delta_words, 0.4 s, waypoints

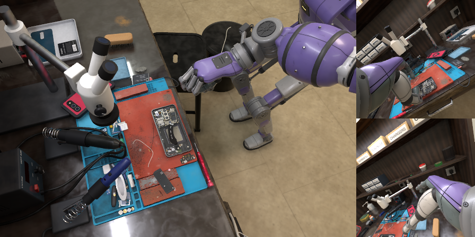R -104 349 761, 7 47 -88, -98 -13 -15, 96, tips 15 -12 123, 21 106 124, 4 106 125, -13 107 122. L 51 568 422, -34 93 -14, 88 37 29, 13, tips 17 -27 107, 17 -67 108, 6 -44 74, -10 -40 66. Camera 676, 1 86 51, 100 -1 0

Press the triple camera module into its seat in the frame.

R right 0 L left 20 down 17 near 20 tipaway 3 tipright 8 open 19t498513503i498487503m500500501r500500500
